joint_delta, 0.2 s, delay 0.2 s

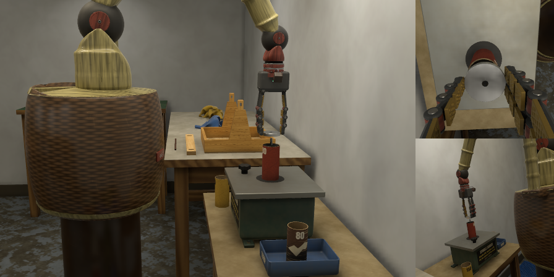R joints -23 18 38 95 0 29 -84, 509 199 338, -1 0 -100, -96 -28 1, 56. Torso joints 425. Base. Camera 597 -1128 574, -21 96 -20, 98 22 0

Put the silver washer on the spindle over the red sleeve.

R499504502497501495500492 B500500500
